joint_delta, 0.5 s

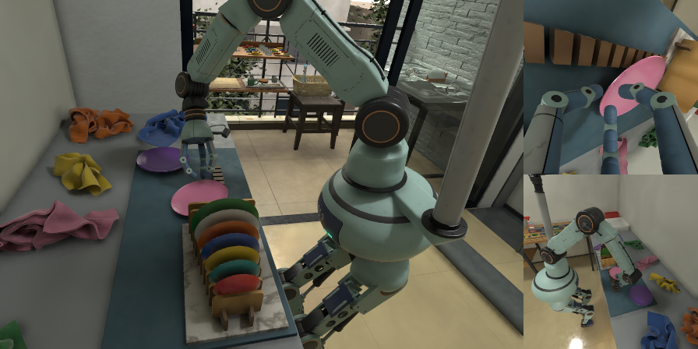R joints 35 38 100 36 66 -135, 384 -148 55, -5 59 -80, 27 78 56, 24, tips 0 -20 146, 17 10 147, -18 10 146. Torso joints 243. Base. Camera 440 627 548, -24 -81 -53, -97 23 9

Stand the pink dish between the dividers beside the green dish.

R487508512512479496498t500503500i497499500m502500500 B500500500
